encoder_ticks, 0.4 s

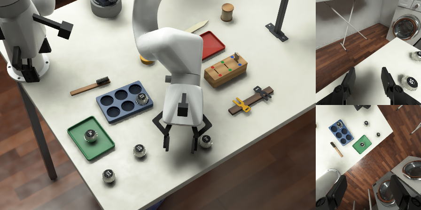R joints -36 -51 10 145 17 76 -76, 331 -399 313, 22 5 -97, 69 -71 12, 89. L joints 77 56 -37 88 150 18 -121, 580 -185 61, 60 -60 -53, -71 -71 0, 58. Camera 1096 -679 1197, -46 37 -81, 63 77 0
1644,1464,2165,3703,2242,2910,1183,89,2925,2683,1625,3048,3754,2249,672,58

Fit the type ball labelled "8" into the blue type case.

1644,1464,2165,3703,2242,2910,1183,89,2933,2656,1611,3092,3757,2266,660,58
